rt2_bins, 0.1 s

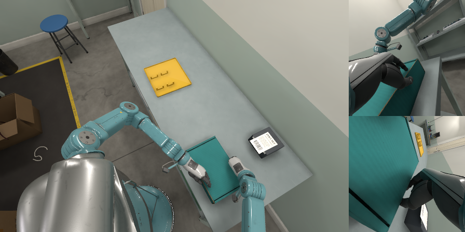R 622 -41 60, 47 0 -88, 0 100 0, 17, tips 15 24 124, 15 70 125, 6 43 74. L 422 -28 66, 8 -51 -86, -56 69 -46, 8, tips 16 -41 122, 15 -84 126, 6 -44 73. Base. Camera 282 -81 939, 19 43 -88, 89 -46 -3

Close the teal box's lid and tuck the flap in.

0 128 128 128 128 128 128 207 128 128 128 128 128 128 128 128 128 128 128 128 128 128 128 255 128 125 126 128 132 127 128 128 127 128 128 128
